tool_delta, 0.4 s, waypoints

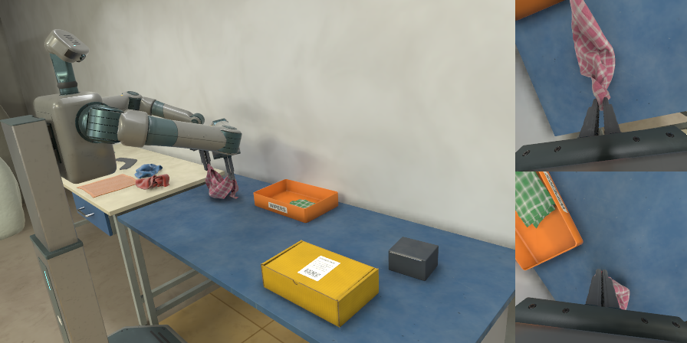R -190 602 1807, 7 99 12, -99 9 -15, 2. L -333 601 2007, 7 100 5, -82 9 -56, 10. Base. Camera 751, -3 31 95, 99 11 0

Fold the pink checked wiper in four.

R531492440503501477502 L530517440504500494495 B500500500
